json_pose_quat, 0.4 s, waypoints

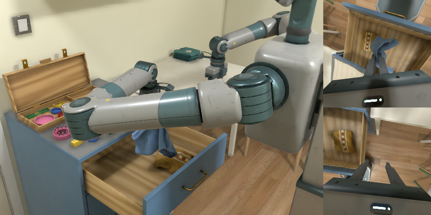R 471 -333 878, 0 1 -100, -1 -100 -1, 66. L 510 62 889, 2 -26 -96, -44 86 -25, 11. Base. Camera -197 928 1548, 55 -70 -46, -78 -62 1
{"right": {"position": [0.471, -0.333, 0.878], "rotation": [0.005, -1.000, 0.003, 0.001], "gripper": 0.066}, "left": {"position": [0.510, 0.062, 0.889], "rotation": [0.019, 0.226, -0.965, 0.132], "gripper": 0.011}, "base": [0.000, 0.000, 0.000]}

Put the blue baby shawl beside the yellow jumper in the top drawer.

{"right": {"position": [0.465, -0.360, 0.880], "rotation": [0.003, -1.000, 0.003, 0.001]}, "left": {"position": [0.511, 0.012, 0.859], "rotation": [0.028, 0.169, -0.973, 0.156], "gripper": 0.008}}
